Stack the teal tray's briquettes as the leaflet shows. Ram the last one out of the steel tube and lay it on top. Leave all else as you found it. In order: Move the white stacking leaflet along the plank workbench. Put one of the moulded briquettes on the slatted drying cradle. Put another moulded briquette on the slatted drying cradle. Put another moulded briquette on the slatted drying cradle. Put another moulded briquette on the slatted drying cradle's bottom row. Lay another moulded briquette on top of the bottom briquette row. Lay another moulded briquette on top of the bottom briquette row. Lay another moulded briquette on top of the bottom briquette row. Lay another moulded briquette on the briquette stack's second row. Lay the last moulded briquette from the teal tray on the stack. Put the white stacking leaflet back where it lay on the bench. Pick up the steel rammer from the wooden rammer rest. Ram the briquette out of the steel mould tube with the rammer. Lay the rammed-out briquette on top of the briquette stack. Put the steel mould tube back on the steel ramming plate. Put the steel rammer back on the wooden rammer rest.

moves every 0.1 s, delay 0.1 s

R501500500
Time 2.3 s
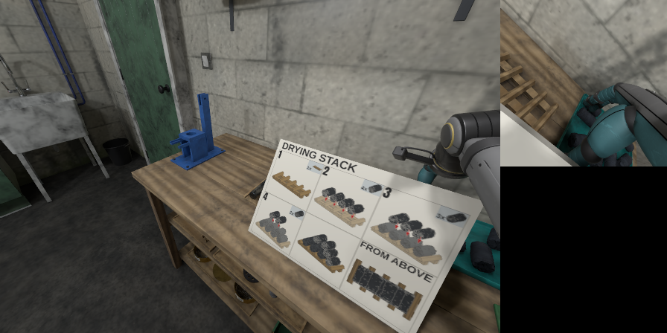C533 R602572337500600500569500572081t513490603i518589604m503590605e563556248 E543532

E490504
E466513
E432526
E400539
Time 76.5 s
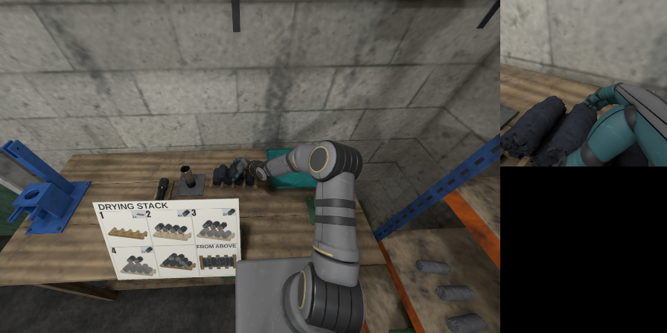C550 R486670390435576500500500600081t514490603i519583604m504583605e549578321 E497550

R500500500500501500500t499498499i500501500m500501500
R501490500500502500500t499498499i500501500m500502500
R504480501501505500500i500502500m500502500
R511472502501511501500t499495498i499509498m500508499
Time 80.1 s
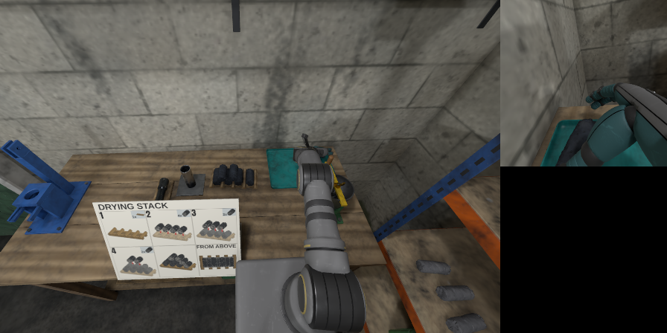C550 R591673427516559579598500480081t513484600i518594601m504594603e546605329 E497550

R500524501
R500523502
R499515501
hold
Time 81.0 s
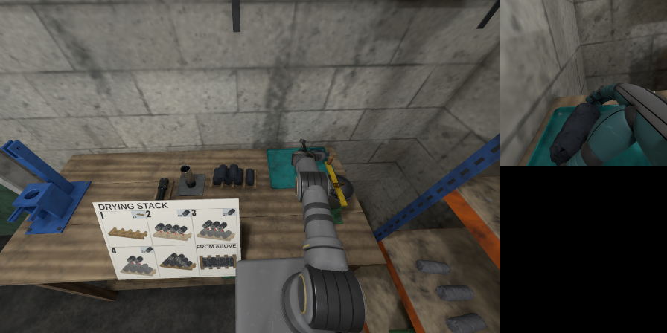C550 R591681427517559579598499480081t513485600i518594601m506596602e547613329 E497550

Rt501511504i500485504
Ri500485503m498497503
Rt501510502i500485502m497485503
Rt501506500i500485501m497485502
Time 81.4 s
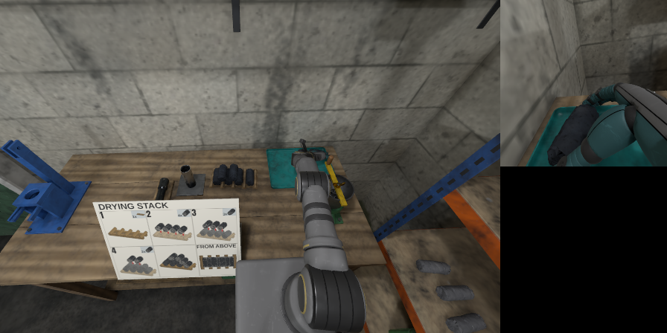C550 R591680427517559579598499480081t513490603i518584604m506595604e547613329 E497550

Rt501508501i500485502
Rt501511501i499485501
Ri498485501m500496500
Rm499494500
Rm499491500
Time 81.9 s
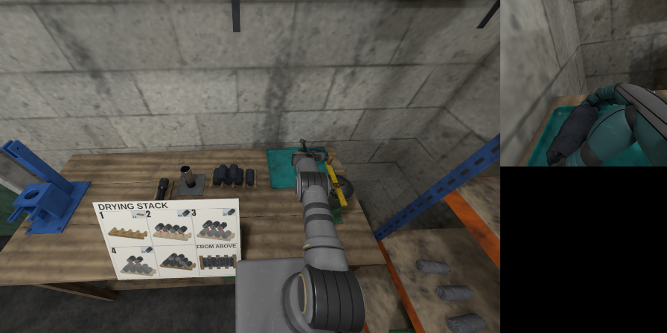C550 R591681427517559579598499480079t515491602i519582604m503583606e547613329 E497550

hold
hold
R499489499500498501500
R498477499500496501500
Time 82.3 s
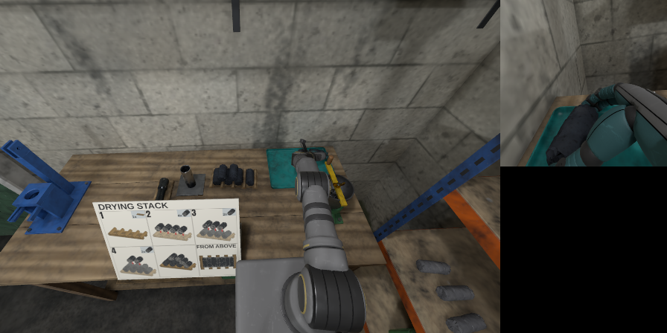C550 R591680427516559579598499480079t515491602i518582604m503582606e547612329 E497550

R494465498499489500500
R490461495498483499500t499510501
R483463491497478498500
R477469487497476498500
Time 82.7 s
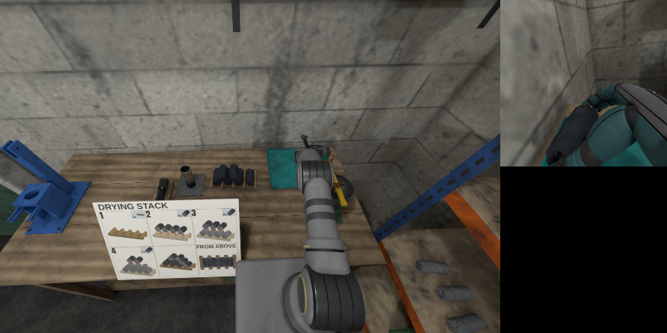C550 R588669426504560580600498496079t515491602i518582604m502582606e544596328 E497550

R469477483497476498500
R462484481496475498500
R455490479496475497500
R451493479497474497500
